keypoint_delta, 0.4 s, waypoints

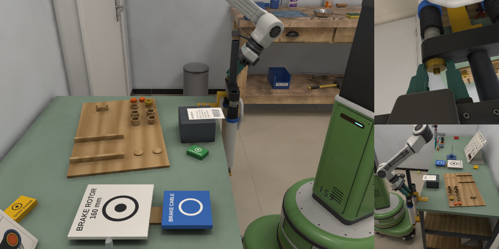R 174 447 1188, -58 82 2, -4 0 -100, 30. Base. Camera 558, 0 49 87, 100 0 0

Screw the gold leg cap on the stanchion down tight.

R500500500501501510501501488 B500500500
